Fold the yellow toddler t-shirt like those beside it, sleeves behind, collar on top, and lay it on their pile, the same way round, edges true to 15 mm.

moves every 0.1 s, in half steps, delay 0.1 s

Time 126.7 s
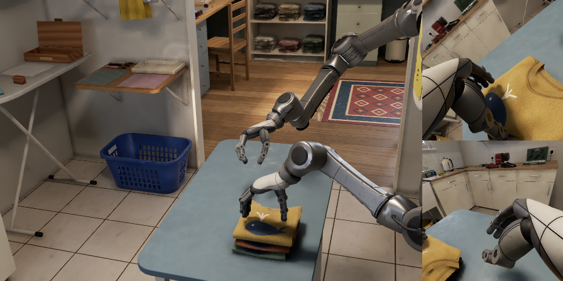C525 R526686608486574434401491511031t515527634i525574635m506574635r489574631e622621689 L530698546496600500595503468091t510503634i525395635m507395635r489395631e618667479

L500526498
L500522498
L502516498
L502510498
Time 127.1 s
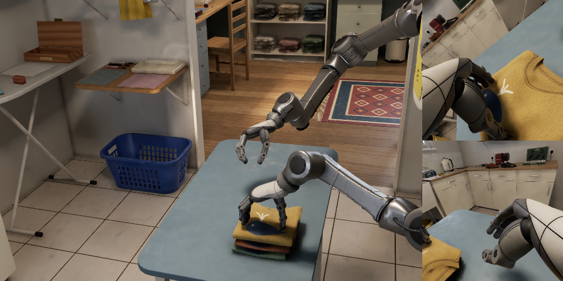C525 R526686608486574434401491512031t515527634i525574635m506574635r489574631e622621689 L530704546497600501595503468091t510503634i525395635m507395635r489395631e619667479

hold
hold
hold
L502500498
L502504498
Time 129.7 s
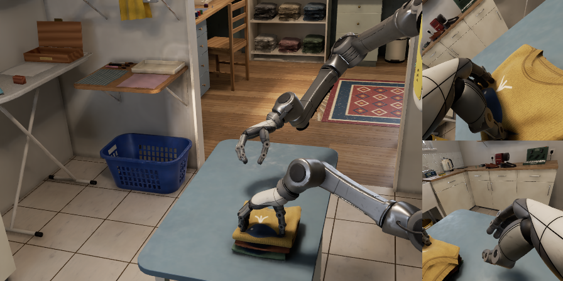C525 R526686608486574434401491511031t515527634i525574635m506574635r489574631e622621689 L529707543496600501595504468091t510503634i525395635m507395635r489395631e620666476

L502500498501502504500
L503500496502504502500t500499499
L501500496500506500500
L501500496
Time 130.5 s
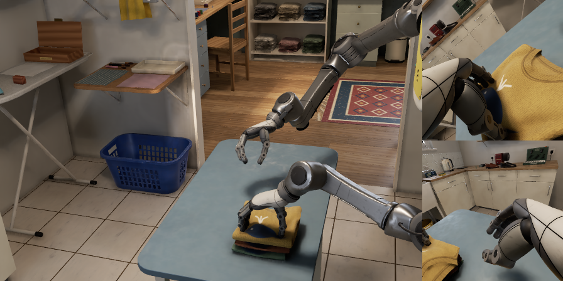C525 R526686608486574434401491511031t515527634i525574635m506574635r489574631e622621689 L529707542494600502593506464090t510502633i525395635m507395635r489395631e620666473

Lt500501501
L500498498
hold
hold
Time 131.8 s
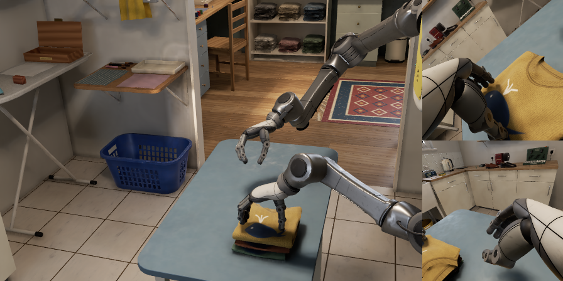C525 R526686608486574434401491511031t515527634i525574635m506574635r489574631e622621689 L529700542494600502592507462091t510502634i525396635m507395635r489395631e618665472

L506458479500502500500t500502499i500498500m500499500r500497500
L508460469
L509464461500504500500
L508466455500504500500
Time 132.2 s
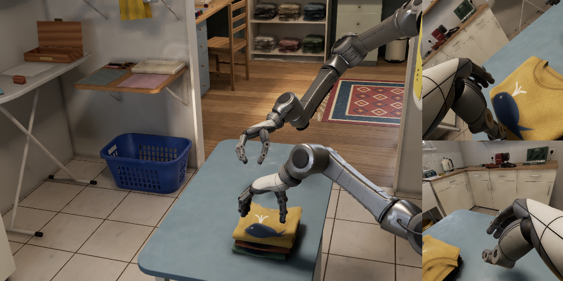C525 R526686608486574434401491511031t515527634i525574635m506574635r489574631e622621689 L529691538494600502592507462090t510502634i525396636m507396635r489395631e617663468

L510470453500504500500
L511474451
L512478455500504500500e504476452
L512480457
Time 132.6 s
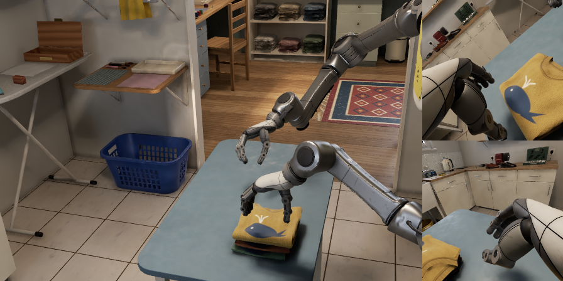C525 R526686608486574434401491511031t515527634i525574635m506574635r489574631e622621689 L531685529493600502591507459091t510502633i525396636m507395635r489395631e619659458

L514482458500504500500
L514484456
L516484456498504500500
L516486454
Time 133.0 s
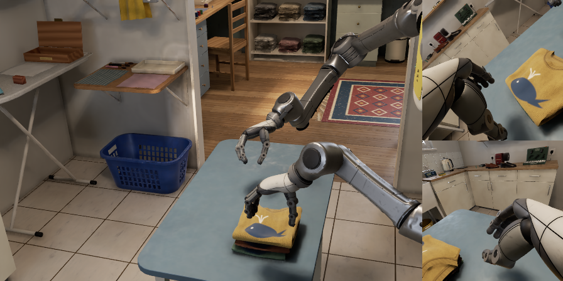C525 R526686608486574434401491511031t515527634i525574635m506574635r489574631e622621689 L533682520493600503590507457091t510502633i525396636m507395635r489395631e622654449

L516486454500504500500
L517488452
L518490454500502500500
L518492456500504500500
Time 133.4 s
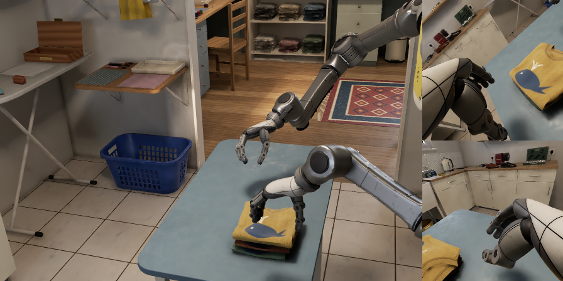C525 R526686608486574434401491511031t515527634i525574635m506574635r489574631e622621689 L536679510493600502589507455091t510502633i525396636m507395635r489395631e626647440

L515496462
L513496470
L511498482
L506498489498502500500
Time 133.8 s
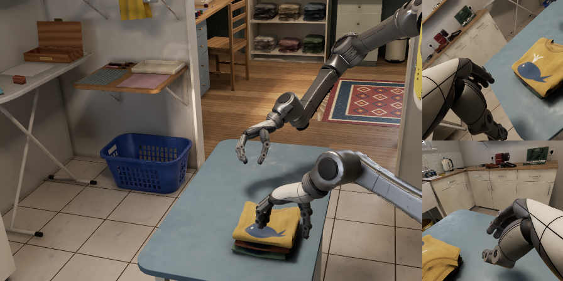C525 R526686608486574434401491511031t515527634i525574635m506574635r489574631e622621689 L539678502494600503588507453091t510502633i525396636m507395635r489395631e632641434

hold
L502498498
hold
hold
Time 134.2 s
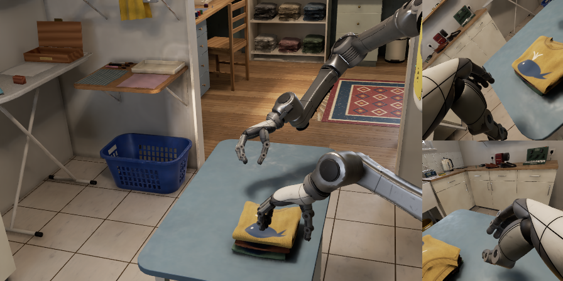C525 R526686608486574434401491511031t515527634i525574635m506574635r489574631e622621689 L539678500494600502588506452091t510502633i525396636m507395635r489395631e632640432

hold
hold
hold
L504498503
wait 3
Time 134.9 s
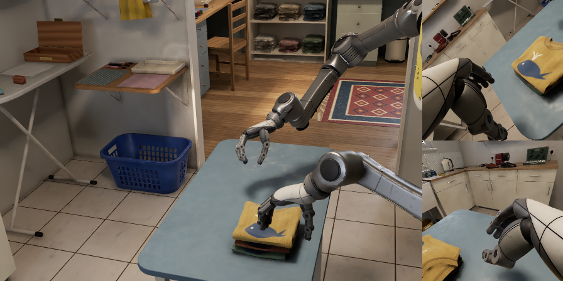C525 R526686608486574434401491511031t515527634i525574635m506574635r489574631e622621689 L540678501494600502588506452091t510502633i525396636m507395635r489395631e632640432

hold
hold
hold
hold
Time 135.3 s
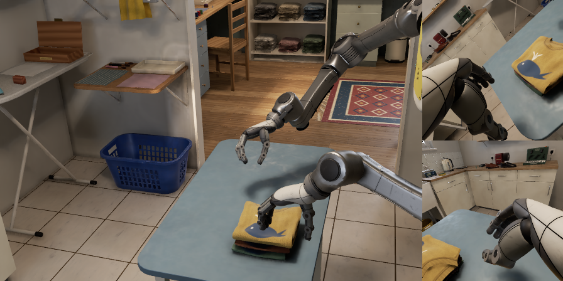C525 R526686608486574434401491511031t515527634i525574635m506574635r489574631e622621689 L540678501494600502588506452091t510502633i525396636m507395635r489395631e632640432

hold
hold
hold
hold
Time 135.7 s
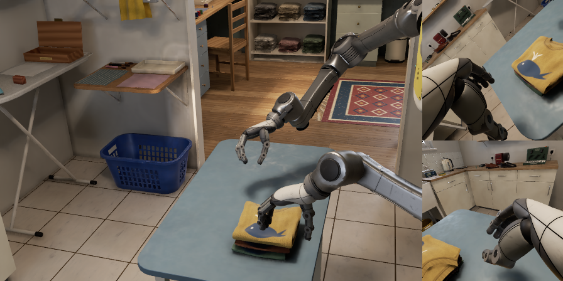C525 R526686608486574434401491511031t515527634i525574635m506574635r489574631e622621689 L540678501494600502588506452091t510502633i525396636m507395635r489395631e632640432

done
